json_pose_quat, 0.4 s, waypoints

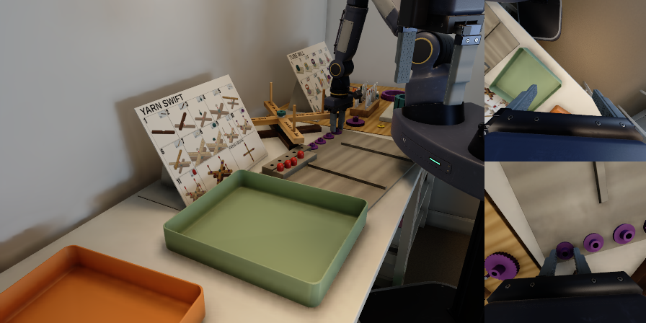R 194 -494 31, 0 1 -100, 89 46 0, 32. L 419 324 404, 0 0 -100, 0 100 0, 110. Base. Camera 749 803 540, -13 -90 -42, -99 16 -3
{"right": {"position": [0.194, -0.494, 0.031], "rotation": [0.001, -0.518, -0.855, -0.002], "gripper": 0.032}, "left": {"position": [0.419, 0.324, 0.404], "rotation": [0.001, 0.000, -1.000, 0.000], "gripper": 0.110}, "base": [0.000, 0.000, 0.000]}

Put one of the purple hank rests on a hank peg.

{"right": {"position": [0.194, -0.495, 0.031], "rotation": [0.003, -0.522, -0.853, -0.003], "gripper": 0.000}, "left": {"position": [0.419, 0.325, 0.404]}}
